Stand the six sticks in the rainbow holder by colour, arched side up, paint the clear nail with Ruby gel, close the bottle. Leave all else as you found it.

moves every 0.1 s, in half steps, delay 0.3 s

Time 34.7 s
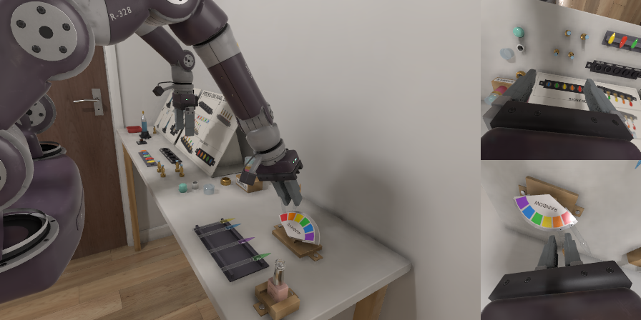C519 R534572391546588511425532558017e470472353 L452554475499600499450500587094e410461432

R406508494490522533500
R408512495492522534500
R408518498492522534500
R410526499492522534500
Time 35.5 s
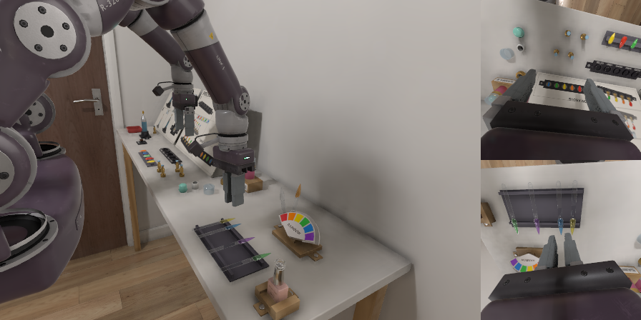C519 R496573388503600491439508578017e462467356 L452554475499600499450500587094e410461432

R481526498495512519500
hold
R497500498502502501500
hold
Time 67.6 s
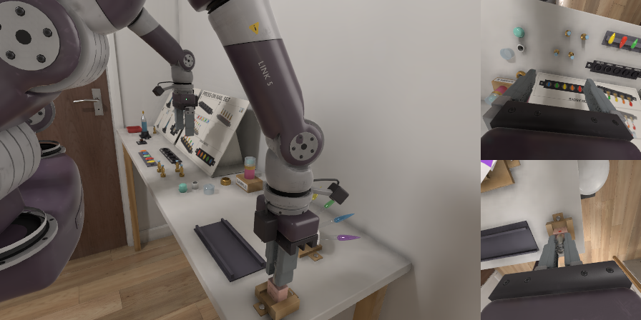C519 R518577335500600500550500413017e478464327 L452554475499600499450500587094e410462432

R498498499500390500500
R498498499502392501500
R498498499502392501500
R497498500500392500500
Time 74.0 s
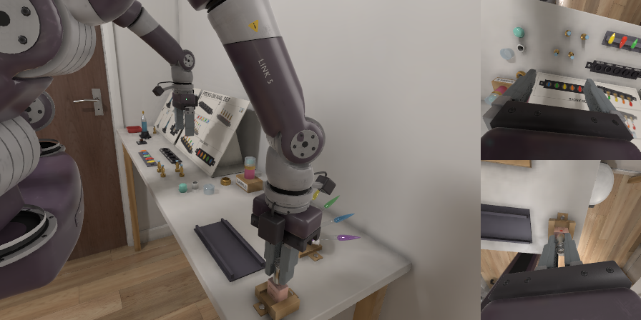C519 R518577335500600500579500439017e478464327 L452554475499600499450500587094e410462432

R498498499500390500500
R498498499500390500500
R498498499500392500500
R497498500500392500500
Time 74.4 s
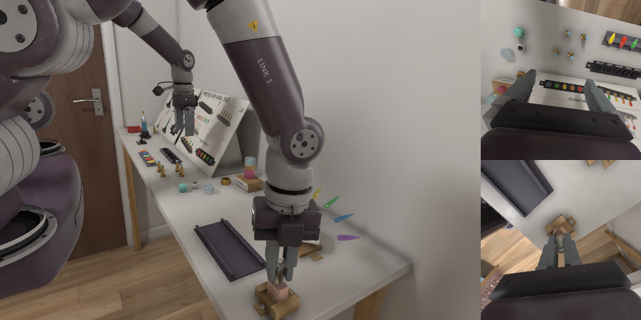C519 R518576335500600500600500504017e477463327 L452554475499600499450500587094e410462432

R497498500500390500500
R498498499502390501500
R498498499502392501500
R497498500500392500500
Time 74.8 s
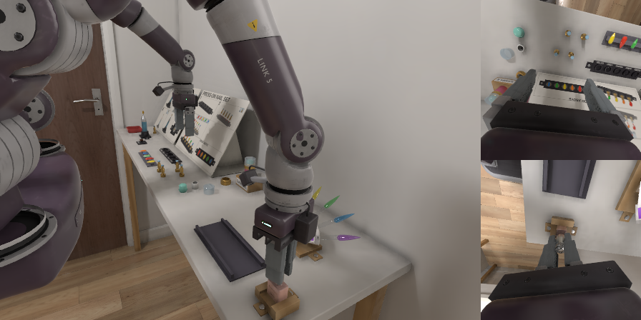C519 R518576335500600500557500582017e477463327 L452554475499600499450500587094e410462432

R497498500500390500500
R497498500500390500500
R498498499500392500500
R497498500500392500500
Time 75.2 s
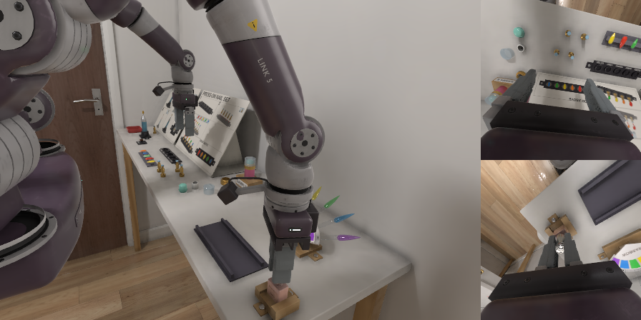C519 R518576335500600500480500598017e477463327 L452554475499600499450500587094e410462432

R497498500500392500500
R497498500500390500500
R498498499502390501500
R498498499502392501500
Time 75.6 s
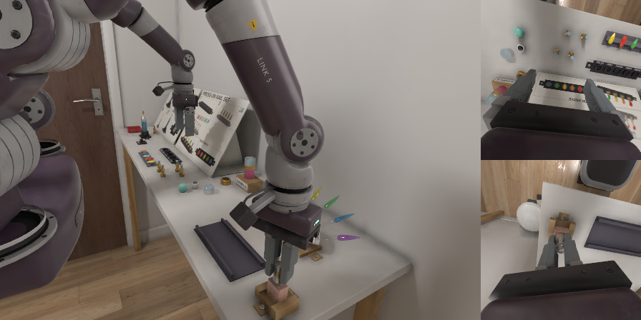C519 R518576335500600499415501553017e477463327 L452554475499600499450500587094e410462432

R498498499500392500500
R497498500500390500500
R497498500500390500500
R498496499500398500500
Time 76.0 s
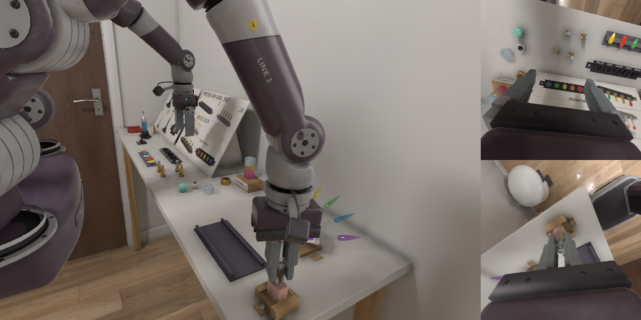C519 R518576335500600500403500476017e477464327 L452554475499600499450500587094e410462432

R498488499501436498500
R498482499
R498486499
hold
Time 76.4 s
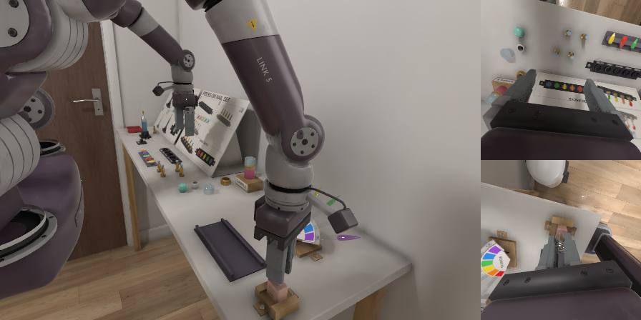C519 R517576335500600500441500419017e477464327 L452554475499600499450500587094e410462432

hold
hold
hold
R498484499
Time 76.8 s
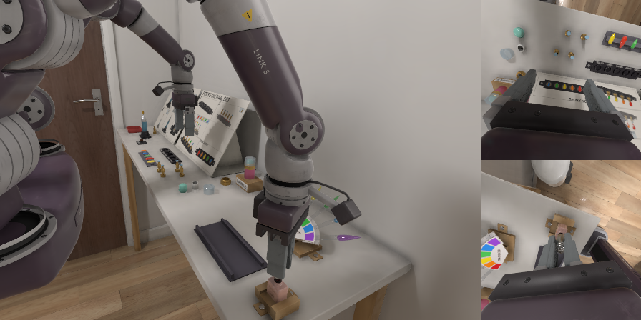C519 R517574335501600500449500414017e475462327 L452554475499600499450500587094e410462432

R498470499
R498462499
R497458500
R500454500
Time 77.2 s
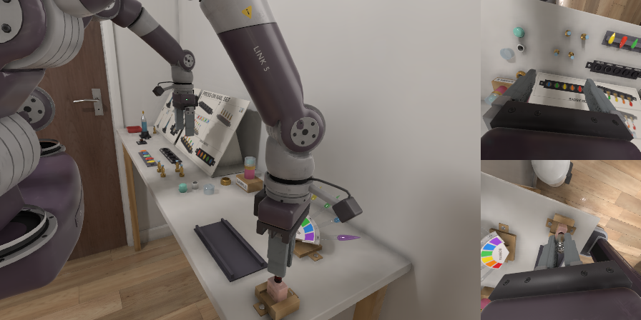C519 R518572335501600500449501414017e475462326 L452554475499600499450500587094e410462432

R500452503498498499500
R497458520499494492500
R493466545498490483500
R490478573499488479500
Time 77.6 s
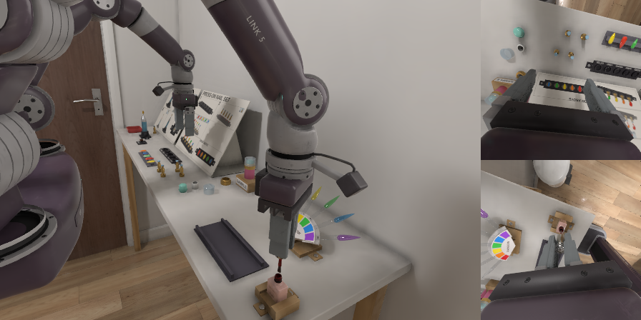C519 R518563335501600500449501414017e470457325 L452554475499600499450500587094e410462432

R489488594500488477500
R489498604500488477500
R490502606501488478500
R492508607501488478500
